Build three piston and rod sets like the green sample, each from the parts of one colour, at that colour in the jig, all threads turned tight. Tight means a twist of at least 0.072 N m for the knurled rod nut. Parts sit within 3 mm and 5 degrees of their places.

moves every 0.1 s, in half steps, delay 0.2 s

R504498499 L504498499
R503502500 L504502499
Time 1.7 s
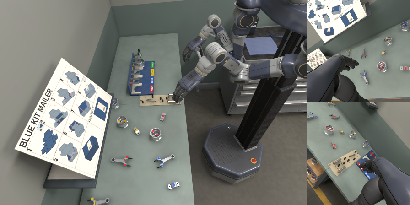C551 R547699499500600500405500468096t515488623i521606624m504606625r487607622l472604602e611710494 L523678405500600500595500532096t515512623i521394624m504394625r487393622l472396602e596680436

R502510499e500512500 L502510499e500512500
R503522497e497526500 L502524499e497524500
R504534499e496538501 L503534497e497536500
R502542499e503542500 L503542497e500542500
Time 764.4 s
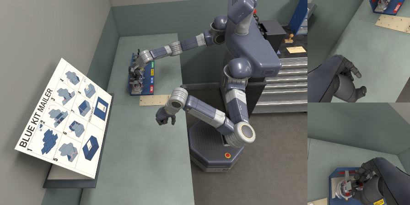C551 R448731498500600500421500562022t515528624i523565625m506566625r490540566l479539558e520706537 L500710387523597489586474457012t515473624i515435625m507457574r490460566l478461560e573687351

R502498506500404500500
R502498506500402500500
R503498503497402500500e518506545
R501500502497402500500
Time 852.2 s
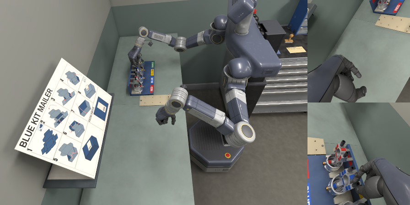C551 R448731533500600499427500431000t506539624i524554624m507544569r490541562l478541556e532716562 L500710387523597489586474457012t515473624i515435625m507457574r490460566l478461560e573687351

Rt511509497i496492496m500500501r500500501
hold
Rt512511496i497491496l501500501
Ri497491496
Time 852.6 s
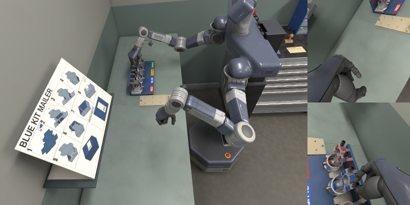C551 R448731533500600499427500431000t507537624i521555624m507544570r490541563l478541556e532716562 L500710387523597489586474457012t515473624i515435625m507457574r490460566l478461560e573687351

R503498503500500500500
Rt508499500i497503500
Rt507495500i500505500
Rt506494500i499506500
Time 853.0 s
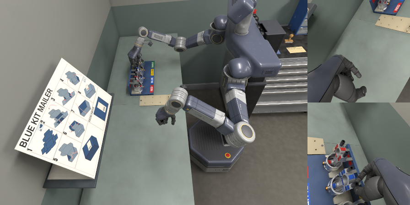C551 R448732533500600500427500431000t510537624i516556624m507544571r490541564l479540557e532716562 L500710387524597489586474457012t515473624i515435625m507457574r490460566l478461560e573687351

Rt502496500i501504500
Rt494499500i505501500
Rt489502500i509498500
Rt488505500i510495500
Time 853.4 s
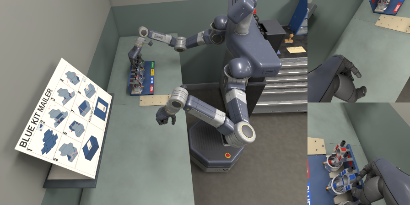C551 R448731533500600500427500431007t515531624i516562624m507544571r490541564l479541557e532716562 L501710387523597489586474457012t515473624i515435625m507457574r490460566l478461560e573687351

Rt494507500i507494500
Rt501509500i500492499
Rt508512499i495489497
Rt510512498i494488496
